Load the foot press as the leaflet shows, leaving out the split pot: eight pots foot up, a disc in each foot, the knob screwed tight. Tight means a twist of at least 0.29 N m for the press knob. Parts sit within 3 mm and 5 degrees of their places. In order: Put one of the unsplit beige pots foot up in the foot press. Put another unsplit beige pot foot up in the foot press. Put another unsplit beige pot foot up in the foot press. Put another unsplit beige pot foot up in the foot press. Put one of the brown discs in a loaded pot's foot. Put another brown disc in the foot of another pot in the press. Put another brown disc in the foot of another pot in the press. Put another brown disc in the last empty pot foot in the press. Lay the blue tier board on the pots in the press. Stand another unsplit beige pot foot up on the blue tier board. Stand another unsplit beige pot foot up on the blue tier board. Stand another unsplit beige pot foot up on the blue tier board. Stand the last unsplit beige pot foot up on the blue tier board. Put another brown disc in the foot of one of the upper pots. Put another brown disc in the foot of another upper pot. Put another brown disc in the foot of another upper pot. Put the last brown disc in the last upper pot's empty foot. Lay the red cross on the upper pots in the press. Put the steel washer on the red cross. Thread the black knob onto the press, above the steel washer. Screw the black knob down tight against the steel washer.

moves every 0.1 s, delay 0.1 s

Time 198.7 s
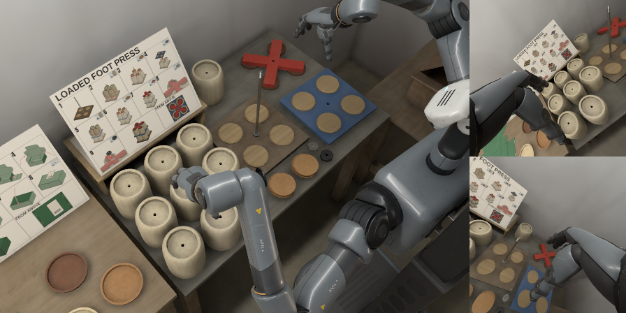C558 R554724483501600500440501580096t517487622i529606624m506607625r482607621e645712496 L481744376500600500560500420096t517513622i529394623m506393625r482393621e532759305

hold
B500500506
B501500521
L500500499 B502500540
R498500498 B503500552
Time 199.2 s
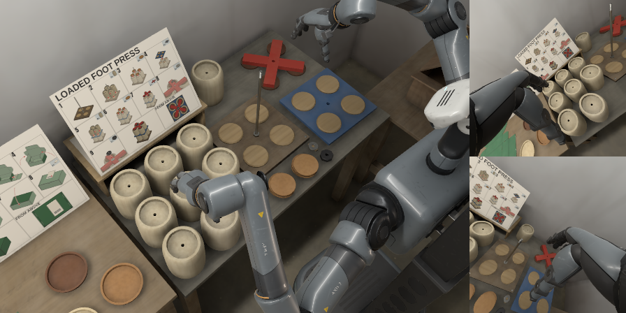C558 R551724481500600500437501578096t517487622i529606624m506607625r482607621e642712496 L481744371500600500563500422096t517513622i529394623m506393625r482393621e534759303

L499501497 B503500551
B502500538
L501499501 B501500519
L502498503
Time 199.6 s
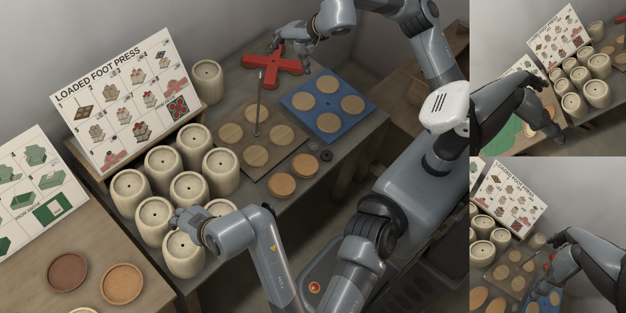C558 R537724468501600500428501569096t517487622i529606624m506607625r482607621e625711497 L483744351500600500573500431096t517513622i529394623m506393625r482393621e546759291

R503500503
R501500502 L500500502
hold
hold
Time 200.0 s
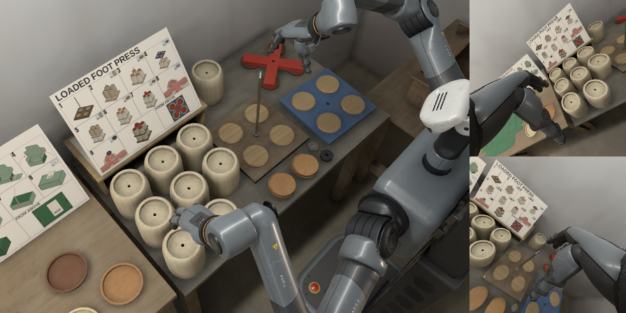C558 R538724470501600500428501569096t517487622i529606624m506607625r482607621e625712497 L483744352500600500572500431096t517513622i529394623m506393625r482393621e546759291

hold
hold
hold
Le495506504
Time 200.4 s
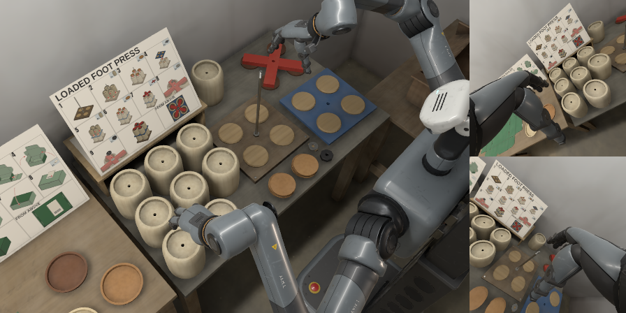C558 R538724470501600500428501569096t517487622i529606624m506607625r482607621e625712497 L483744352500600500572500431096t517513622i529394623m506393625r482393621e546759291

Le489513509
Le486517512
Le485519514
Le483516516
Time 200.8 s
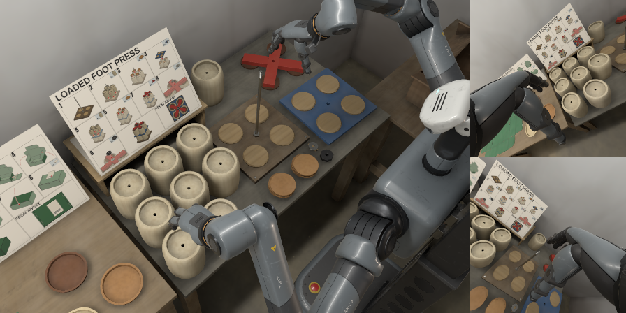C558 R537724469501600500428500569096t517487622i529606624m506607625r482607621e625711497 L483744352500600500572500431096t517513622i529394623m506393625r482393621e542763294

L500499500e484515516
Le484516518
Le486514517
hold
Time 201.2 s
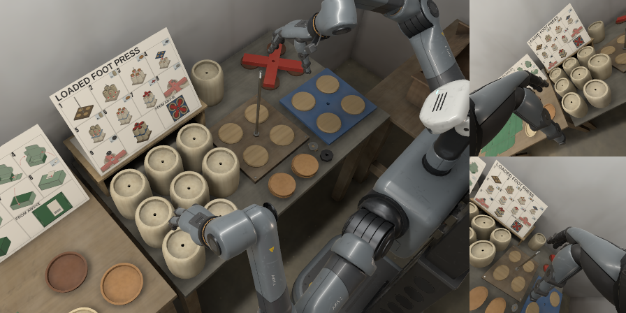C558 R537724469501600500428500569096t517487622i529606624m506607625r482607621e625711497 L483744352500600500572500431096t517513622i529394623m506393625r482393621e535770301

hold
hold
hold
R500501499499499500500
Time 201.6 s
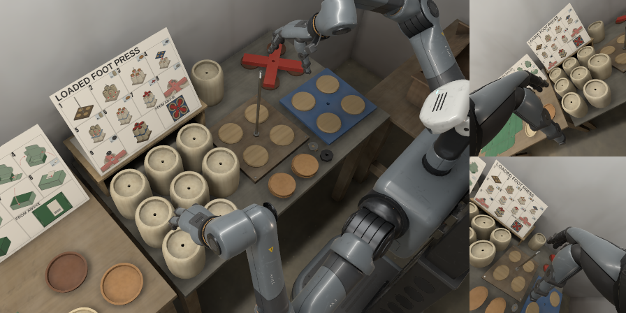C558 R537724469501600500428500569096t517487622i529606624m506607625r482607621e625712497 L483744352500600500572500431096t517513622i529394623m506393625r482393621e533772303

R500503497497498501500
R501505494494497501500
R502507491491496502500
R503509487488495503500e508511508
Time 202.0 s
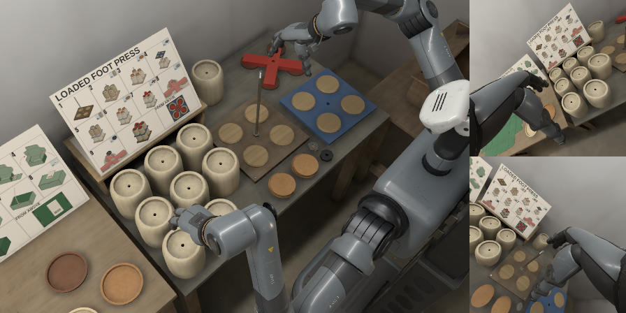C558 R538726467500600494425504566096t517487622i529606623m506607625r482607621e625713498 L483744352500600500572500431096t517513622i529394623m506393625r482393621e533772303

R504509484484493503500e511513510
R506509480481492504500e512516511
R509507477478493504500e514521513
R512504475474493505500e516524513
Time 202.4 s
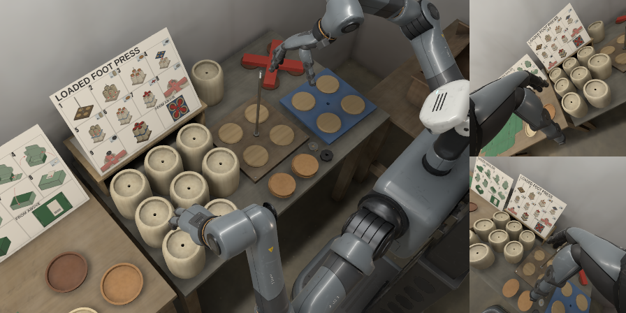C558 R540730458496595469418515556096t517487622i529606623m506607625r482607621e629719502 L483744352500600500572500431096t517513622i529394623m506393625r482393621e533772303

R515499473471493505500e520526513
R518493473468494505500e523527512
R522485474465495505500e525529511
R525478477461497505500e530531510
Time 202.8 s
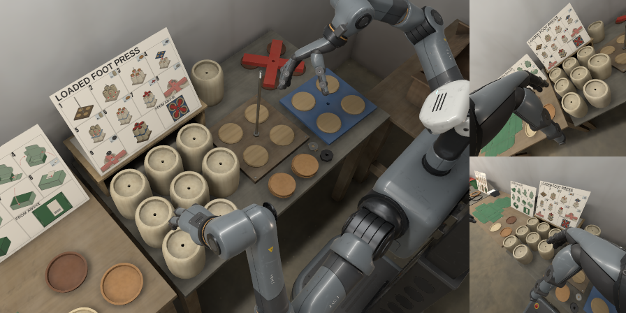C558 R547727446495572431413530538096t517487622i529606623m506607625r482607621e637729508 L483744352500600500572500431096t517513622i529394623m506393625r482393621e533772303

R526472482459499504500e532529507
R526467489457501502500e534527504
R526463497455502499500e537527502
R524461506453505497500e539526499
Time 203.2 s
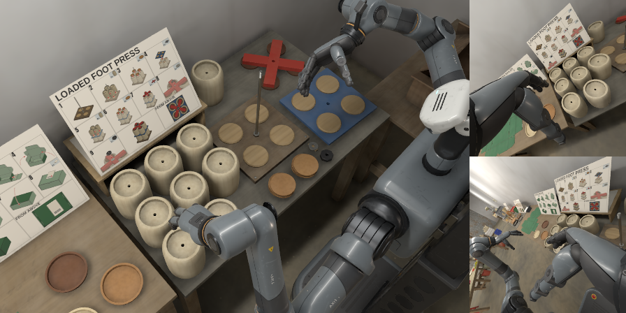C558 R558712438493520402411543515096t517487622i529606623m506607625r482607621e650741511 L483744352500600500572500431096t517513622i529394623m506393625r482393621e533772303

R519461516452507494500e538523496
R514464527451509491500e539517493
R507469537449511488500e538513491
R500474546447512484500e533510490
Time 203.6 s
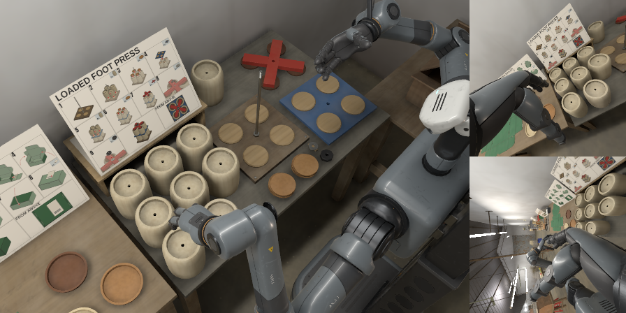C558 R565694448479454414417555491096t517487622i529606623m506607625r482607621e667750510 L483744352500600500572500431096t517513622i529394623m506393625r482393621e533772303

R494479555443511480500e529504490
R490483564439509477500
R489490569435507476500
R491495570432505477500
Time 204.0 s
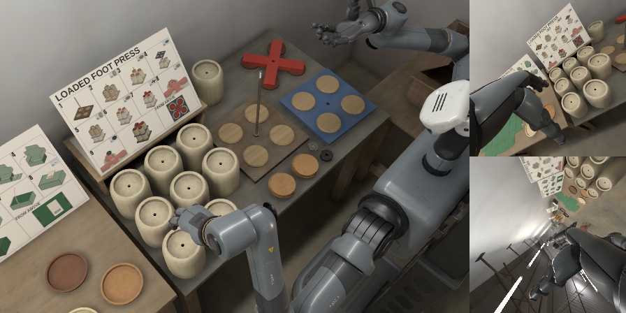C558 R560684475447418478432556453096t517487622i529606623m506607625r482607621e680751506 L483744352500600500572500431096t517513622i529394623m506393625r482393621e533772303

R494501564432503480500
R497506555433501483500
R500511546435500486500e501498500
R503516537437500488500e499501501
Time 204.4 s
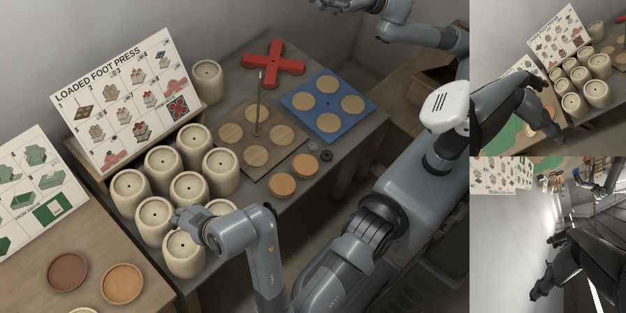C558 R557687503426454548442508419096t517487622i529606623m506607625r482607621e684749504 L483744352500600500572500431096t517513622i529394623m506393625r482393621e533772303

R504520528439500489500
R506524521440501489500
R508529515442502487500
R510534509447504485500
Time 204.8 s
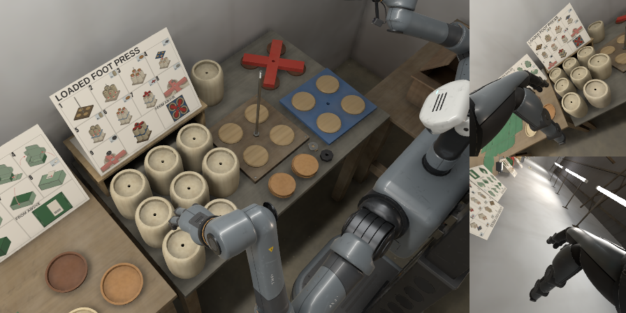C558 R558699515423522560438451439096t517487622i529606623m506607625r482607621e683749504 L483744352500600500572500431096t517513622i529394623m506393625r482393621e533772303

R512538504453506484500e505497498
R515542501459507482500e504499498
R517543499466507480500e506497497
R519541496474506479500
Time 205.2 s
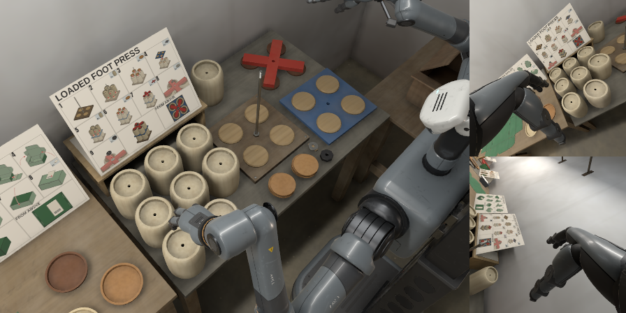C558 R565718515440573533420442483096t517487622i529606623m506607625r482607621e686748503 L483744352500600500572500431096t517513622i529394623m506393625r482393621e533772303

R520538494479504480500
R520532494484503482500
R519528494487502483500
R518524495490502485500
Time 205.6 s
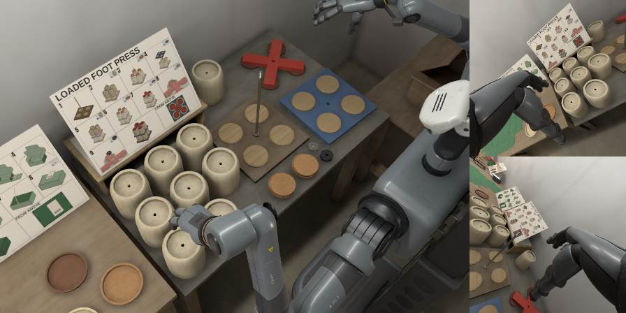C558 R574734512466593511406465502096t517487622i529606623m506607625r482607621e689746501 L483744352500600500572500431096t517513622i529394623m506393625r482393621e533772303

R515518495493501488500
R511513495495501491500
R508508497496500494500
R504504498498500497500
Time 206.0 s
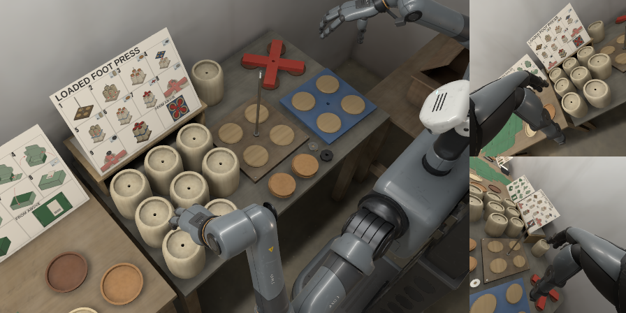C558 R580742510481598502402481506096t517487622i529606623m506607625r482607621e690744500 L483744352500600500572500431096t517513622i529394623m506393625r482393621e533772303

hold
R500500500
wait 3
Lr500505501
Lr502527499
Lr505559478
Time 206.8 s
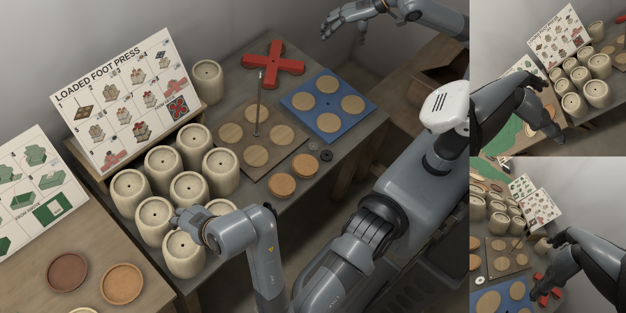C558 R581742510483599501402483506096t517487622i529606623m506607625r482607621e690744500 L483744352500600500572500431096t517513622i529394623m506393625r482394621e533772303

Lr504558453
Lr502534450
hold
hold
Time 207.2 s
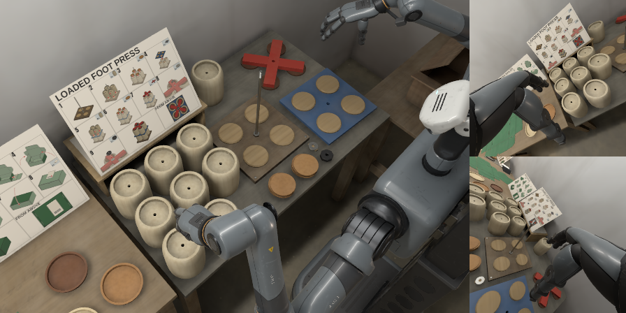C558 R581742510483599501402483506096t517487622i529606623m506607625r482607621e690744500 L483744352500600500572500431096t517513622i529394623m506393625r487459579e533772303

Lr500500496
hold
Rr500495501
Rr502473499
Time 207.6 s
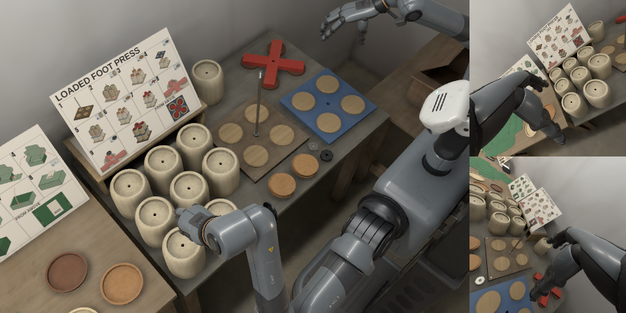C558 R581742510483599501402483506096t517487622i529606623m506607625r482607621e690744500 L483744352500600500572500431096t517513622i529394623m506393625r487460567e533772303

Rr505441478
Rr504442453
Rr502466449
hold
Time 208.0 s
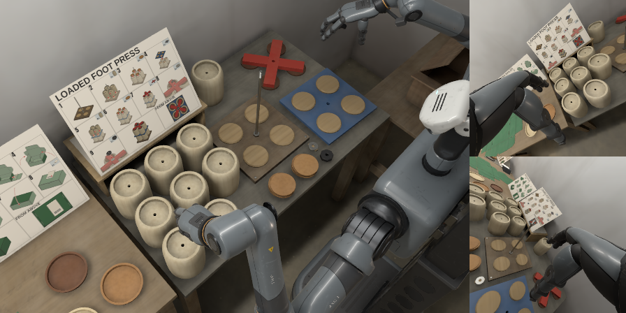C558 R581742510483598501402483506096t517487622i529606623m506607625r487542587e690744500 L483744352500600500572500431096t517513622i529394623m506393625r487460567e533772303

Rr500499489
Rr500500497
R498502501t500504501i500496501m500496500
R492505503t500510502i499491501m500490500
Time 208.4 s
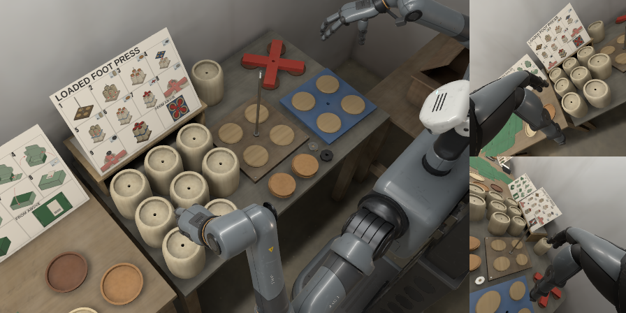C558 R581742510483599501402483506096t517487622i529606624m506607625r487540567e690744500 L483744352500600500572500431096t517513622i529394623m506393625r487460567e533772303

R483510506t500510501i499489501m500488500
R474516509500503502500t500511501i499488500m500488500
R466521511501505503500t500512500i499488500m500488500
R461525513501506504500t500512500i499489500m500488500
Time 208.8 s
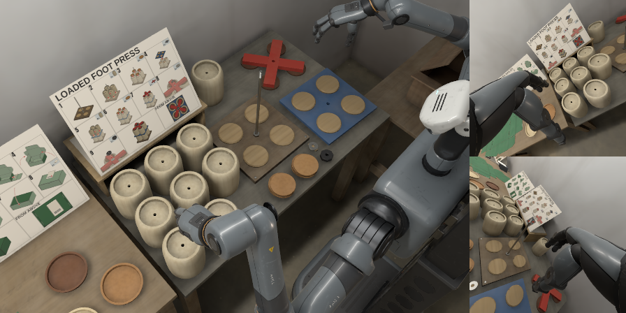C558 R572748512482598502402482509075t517500624i528591625m506593625r487540567e686744503 L483744352500600500572500431096t517513622i529394623m506393625r487460567e533772303

R458527514501506505500t500512500i499488500m500488500
R456528514502507505500t500512500i499488500m500488500
R456528514502507505500t500510500i499488500m500488500
R456528514502507505500t500509500i500495500m500495500
